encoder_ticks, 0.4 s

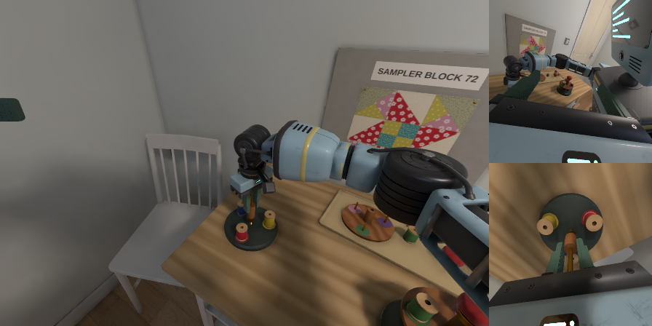R joints 114 19 -93 65 -91 85 -160, 623 -134 896, 1 0 -100, -43 90 -1, 24. L joints 80 45 -7 119 -49 70 -12, 374 163 1277, -5 -100 -7, -99 4 12, 110. Torso joints 412. Base. Camera 198 -19 1337, 81 -18 -55, -22 -98 0
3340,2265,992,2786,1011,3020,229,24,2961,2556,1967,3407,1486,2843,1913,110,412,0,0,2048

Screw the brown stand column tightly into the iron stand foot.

3338,2266,988,2790,1007,3020,228,13,2961,2556,1968,3407,1486,2843,1913,110,412,0,0,2048
